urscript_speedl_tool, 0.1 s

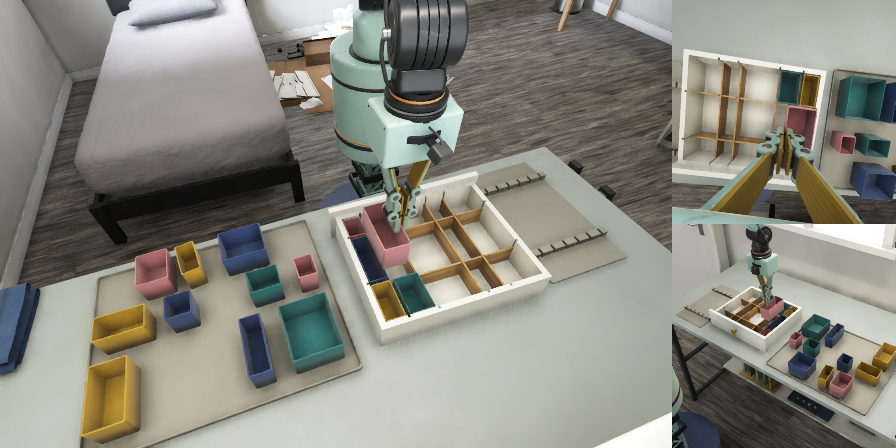R 90 538 488, -3 100 -2, -96 -3 -29, 2. Camera 713, -4 75 66, 100 5 0

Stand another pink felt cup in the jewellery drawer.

speedl(in_tool([-0.014, -0.047, 0.035, 0.00, 0.00, 0.00]), a=5)
rq_move(255)
